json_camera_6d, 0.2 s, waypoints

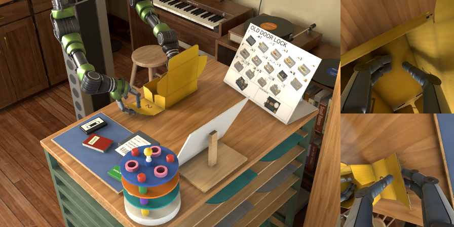R -152 -24 1892, 51 66 55, -73 67 -12, 16, tips 0 -17 145, 12 16 147, -12 16 147. L 48 -125 2054, 20 88 44, 23 39 -89, 21, tips 0 19 145, 12 -19 147, -12 -19 146. Base. Camera 1160, -4 -80 -60
{"right": {"position": [-0.152, -0.024, 1.892], "rotation": [0.447, 0.341, -0.827, -0.733, 0.669, -0.120], "gripper": 0.016, "thumb": [0.000, -0.017, 0.145], "index": [0.012, 0.016, 0.147], "middle": [-0.012, 0.016, 0.147]}, "left": {"position": [0.048, -0.125, 2.054], "rotation": [0.952, -0.282, 0.121, 0.229, 0.390, -0.892], "gripper": 0.021, "thumb": [0.000, 0.019, 0.145], "index": [0.012, -0.019, 0.147], "middle": [-0.012, -0.019, 0.146]}, "base": [0.000, 0.000, 0.000]}

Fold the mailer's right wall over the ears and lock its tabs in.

{"right": {"position": [-0.130, -0.080, 1.882], "rotation": [0.434, 0.291, -0.853, -0.714, 0.688, -0.129], "gripper": 0.016, "thumb": [0.000, -0.017, 0.146], "index": [0.012, 0.016, 0.147], "middle": [-0.012, 0.016, 0.147]}, "left": {"position": [0.047, -0.117, 2.066], "rotation": [0.951, -0.286, 0.118, 0.230, 0.396, -0.889], "gripper": 0.035, "thumb": [0.000, 0.020, 0.145], "index": [0.012, -0.019, 0.147], "middle": [-0.012, -0.046, 0.152]}, "base": [0.000, 0.000, 0.000]}
